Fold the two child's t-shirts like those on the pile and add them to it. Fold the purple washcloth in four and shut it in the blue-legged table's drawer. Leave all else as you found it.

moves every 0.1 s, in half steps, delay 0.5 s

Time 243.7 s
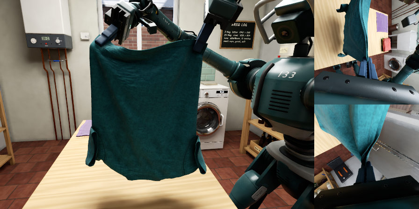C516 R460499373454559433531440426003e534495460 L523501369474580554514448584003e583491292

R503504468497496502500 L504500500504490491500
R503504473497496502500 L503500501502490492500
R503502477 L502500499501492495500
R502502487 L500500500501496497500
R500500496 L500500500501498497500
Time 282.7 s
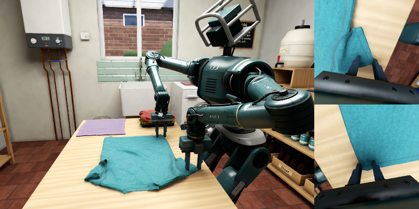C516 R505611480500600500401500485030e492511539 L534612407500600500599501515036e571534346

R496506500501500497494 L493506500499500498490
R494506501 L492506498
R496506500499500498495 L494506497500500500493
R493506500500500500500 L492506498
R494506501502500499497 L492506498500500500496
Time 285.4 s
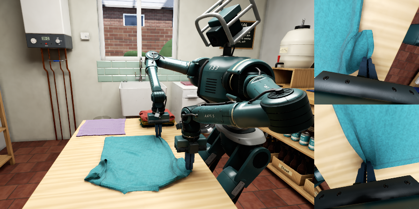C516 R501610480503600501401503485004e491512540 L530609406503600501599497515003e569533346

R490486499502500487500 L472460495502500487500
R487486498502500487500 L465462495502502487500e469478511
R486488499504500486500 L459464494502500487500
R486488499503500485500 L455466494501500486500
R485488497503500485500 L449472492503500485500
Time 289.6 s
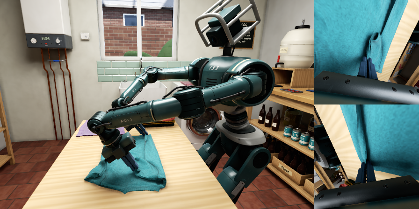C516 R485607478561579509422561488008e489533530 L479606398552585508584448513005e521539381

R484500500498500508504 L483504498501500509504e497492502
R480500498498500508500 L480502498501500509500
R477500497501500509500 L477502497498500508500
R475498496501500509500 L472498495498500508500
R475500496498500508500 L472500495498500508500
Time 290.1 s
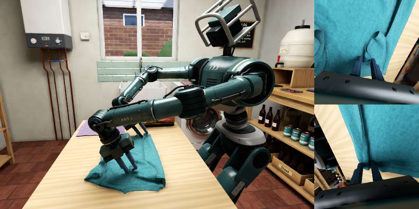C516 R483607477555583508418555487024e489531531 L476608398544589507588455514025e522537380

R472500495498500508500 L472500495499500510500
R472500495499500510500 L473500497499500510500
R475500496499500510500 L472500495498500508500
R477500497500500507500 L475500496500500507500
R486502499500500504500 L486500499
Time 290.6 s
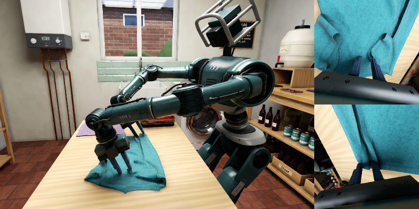C516 R477607476548587507414549487028e489530530 L469608397537593506592462514028e520537383

L496502498499500503500
R500500500
L500500500
R497496499498500501500 L500498500
R487484498498500508500 L497486499499500505500
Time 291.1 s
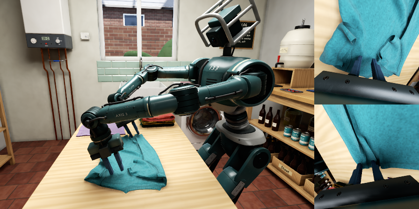C516 R471607475542590507411543486028e489530529 L463608396531595505594469514028e519538386

R475468496497500515500 L492474498499500510500
R459458494498500520500 L484464493498500517500
R444458491496500525503e502462496 L479462491498500520503
R431470489496500530500e503470489 L471462489497500523500
R422486489495500531500e501488486 L465464488496500525500
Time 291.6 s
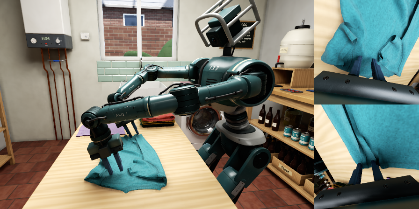C516 R470606475540592506409540486028e489529529 L463607396529596504594471515028e519537384

R418500490495498528500e501504478 L461470485496500525500
R415506489496498525500e502514467 L457478486497500523500
R427512489499500522500 L460486486497500518500
R442512492498500517500 L467490487497500515500
R466508497 L482494492
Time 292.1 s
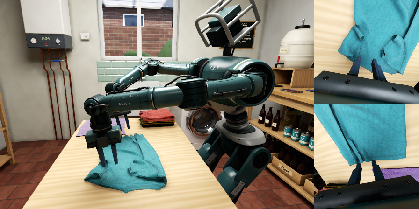C516 R454597473517598502403517485031e490522528 L456597393510599501598490515031e523530378

hold
hold
hold
R517500502 L501502502499500503500
R538500506 L503502501500500504497e508488491
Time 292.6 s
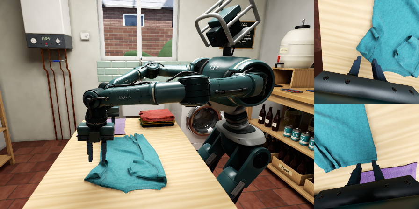C516 R438599471501600500401501485031e490525521 L448593390495600499599505515031e523529377

R552500509 L507500500500500504500e510492485
R560500512 L507498500500500507500e514496480
R568500509 L508502502498500508500
R572504512499500498500 L507504500498500508500
R572500512 L507500500499500510500
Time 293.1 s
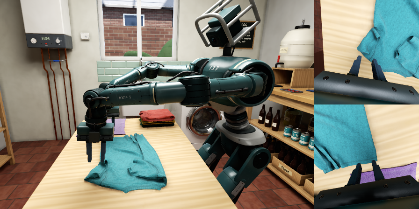C516 R441600471500600500401500485031e490524524 L448594390493600499599507515031e524528376

R574502513 L510502501499500510500
R573504511 L510504501499500510500
R567504512 L510504501500500512500
R562504511e506478515 L510506501498500513500
R552504509e506480510 L510506501498500513497
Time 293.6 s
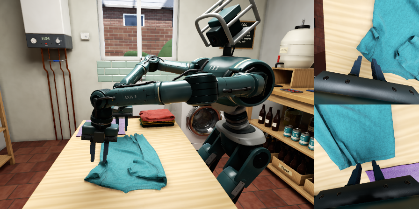C516 R456600474500600500401500485031e490517534 L449594390487599497598514515028e527527372

R541506506499500498500 L508506502500502512500
R531508505 L510506501499500510500
R521510504 L510508501497500511500
R514514504 L508508502498500513500
R510520501 L508510502499500510500
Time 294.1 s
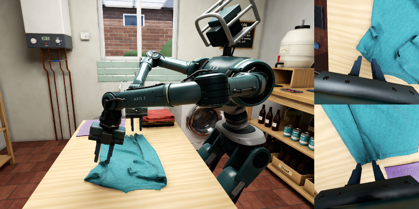C516 R475601477500600500401500485031e492509541 L452595391475597496596526515028e534526365

R508524502 L508510502499500510500
R505526501 L507512500501500509500
R504524500 L505510501500500507500
R503522501 L504508500499500505500
R501518502 L503506501499500505500
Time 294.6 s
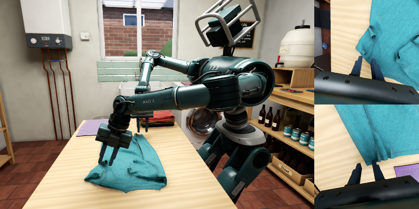C516 R481604479500600500401500485031e492509542 L454597391465594494593535514025e538527362

R500510500e498512504
L500502500
L500502500
hold
hold
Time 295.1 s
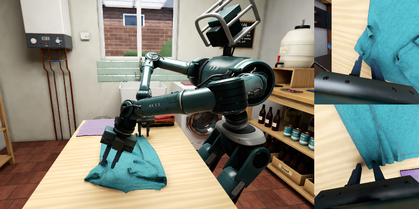C516 R482610479500600500401500485031e491513541 L456599391459591493590542514025e541528359

R505504501
R513504502
R517504502
R523504503
R525504504
R527504503
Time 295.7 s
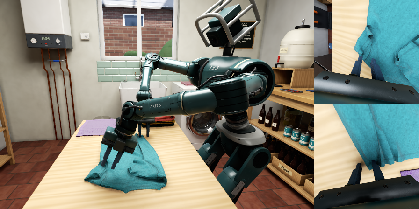C516 R482610479500600500401500485031e491514541 L456600391458591493590542514025e541529359

R530504504
R530504504
R525504504
R524504502
R522504501
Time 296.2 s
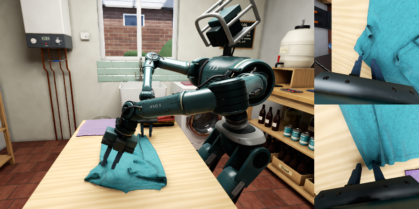C516 R487610479499600500401499485031e491513541 L456600391458591493590542514025e541529359

R517504502
R511504503
hold
hold
hold
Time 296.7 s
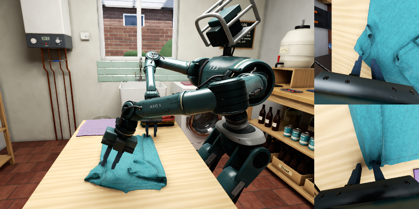C516 R492610480499600500401499485031e492512541 L456600391458591493590542514025e541529359

hold
R503500501
R503496501 L498500501500502500500
R501492502 L497500499501502497500
R498488501
R497484499 L500500500499502498500
R497484499 L500500500499502498500
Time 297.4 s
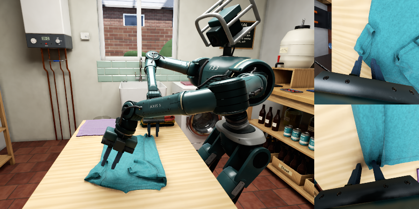C516 R494610480499600500401499485031e492511541 L456600391458591493590542514025e541529359

R496484500 L497500499
R496484500 L497500499501500497500
R495484499 L498502501500502496500
R493484500 L497502499
R490486499 L496502500498502497500
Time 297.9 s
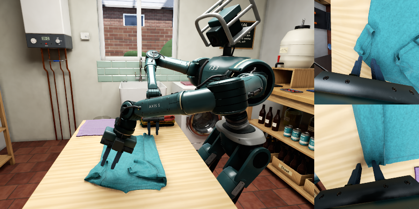C516 R494607480500600500401500485031e492510542 L456600391460591494591541512025e540529359

R490490499 L496500500500504496503
R480492498 L497500502501504495500e492494507
R470492496 L496500500501504495500
R456494496 L494500501500506493500
R443494494 L493502500500506493500
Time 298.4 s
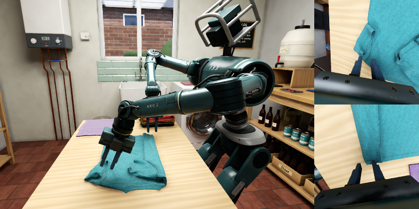C516 R492603480500600500401500485031e493508544 L455600391462592494592538511025e539529361

R433494492 L493502500500506493500
R425494490e495512484 L495500499500506493500
R418496490501500502500 L493500500499506491500
R413496490 L491502501499506491500
R413496490 L491502501500506493500
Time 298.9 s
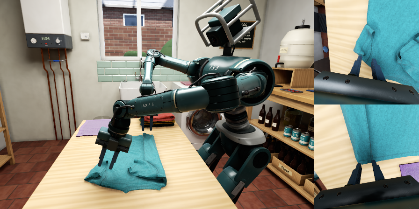C516 R485601479500600500401500485031e493508544 L454600392467594496594533507028e537528362

R415496489 L494502501500506493503
R423496491 L495502499500506493500
R429498493 L493502500500504493500
R440498493 L493502500500504493500
R452498493 L494502501500506493500
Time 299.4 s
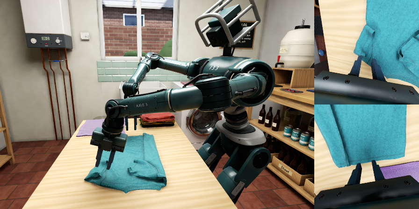C516 R461599476500600500401500485031e491515538 L451600392475597499597525501028e533529366

R466500497 L496502500500506493500
R476502498 L496502500500504496500
R480504498501500502500 L497502499500502496500
R482506497 L497502499500502496500
R483508498 L496504500500502496500
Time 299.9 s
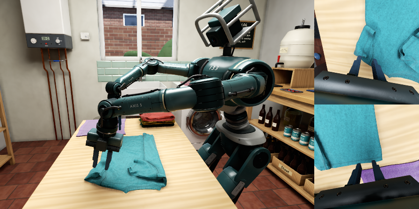C516 R444598473501600500401501485031e490522529 L450601391482598500598518496031e530530369

R486508499 L496504500500504496500
R488508500 L498504501
R490508499 L499504498499502498500
R495510499 L497504499499502498500
R497508499 L498502501501502497500
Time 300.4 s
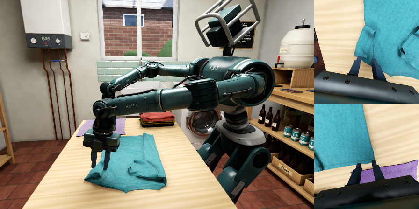C516 R439600473500600500401500485031e490525524 L449602391486599501599514494031e527531372

R496506500 L498502501501502497500
R497506499
hold
hold
hold
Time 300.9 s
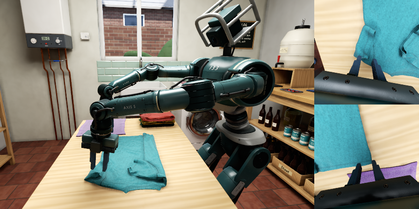C516 R436602472500600500401500485031e490528522 L448603391489599501599511491031e526532374

R501516502 L500514500
R501534502 L497530499
R500544500 L497536499
R500538500 L498532501
R502524499 L500520500
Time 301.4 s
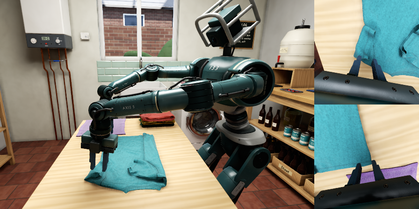C516 R436603472500600500401500485031e490529521 L448603392489599501599511491031e525532375

Le499494503
R500506500500500500497
R500508500500500500496
R500506500500500500490
R500506500500500500503
